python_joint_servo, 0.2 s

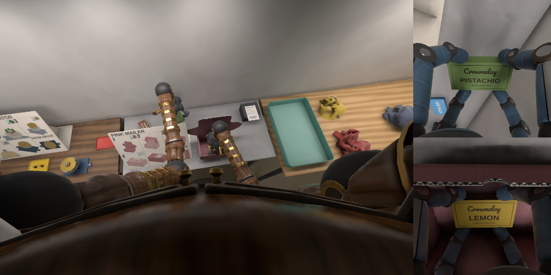R joints -2 -9 -17 96 -3 -86 -31, 435 -92 29, 0 0 -100, 63 77 0, 74, tips 0 -48 178, 46 -3 177, -3 46 177, -46 3 177. L joints -61 21 71 88 -15 -91 -118, 636 157 126, 9 -7 -99, 31 95 -4, 74, tips 0 48 178, 45 3 177, -3 -46 177, -46 -3 177. Torso joints 627. Base. Camera 92 -4 1066, 37 -2 -93, -6 -100 0
right.servo_j([-0.034, -0.166, -0.303, 1.672, -0.048, -1.509, -0.546])
right.gripper.move(0.074)
right.move_thumb(0.000, -0.048, 0.178)
right.move_index(0.046, -0.003, 0.177)
right.move_middle(-0.003, 0.046, 0.177)
right.move_ring(-0.046, 0.003, 0.177)
left.servo_j([-1.057, 0.362, 1.236, 1.541, -0.260, -1.584, -2.065])
left.gripper.move(0.074)
left.move_thumb(0.000, 0.048, 0.178)
left.move_index(0.045, 0.003, 0.177)
left.move_middle(-0.003, -0.046, 0.177)
left.move_ring(-0.046, -0.003, 0.177)
torso.move(0.627)
base.move(0.000, 0.000, 0.000)

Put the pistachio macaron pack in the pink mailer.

right.servo_j([-0.019, -0.193, -0.271, 1.697, -0.051, -1.506, -0.593])
right.gripper.move(0.058)
right.move_thumb(0.000, -0.038, 0.175)
right.move_index(0.035, 0.009, 0.173)
right.move_middle(0.010, 0.035, 0.173)
right.move_ring(-0.034, -0.010, 0.173)
left.servo_j([-1.144, 0.339, 1.285, 1.691, -0.179, -1.647, -2.028])
left.gripper.move(0.058)
left.move_thumb(0.000, 0.038, 0.175)
left.move_index(0.035, -0.006, 0.174)
left.move_middle(0.005, -0.035, 0.174)
left.move_ring(-0.035, 0.009, 0.174)
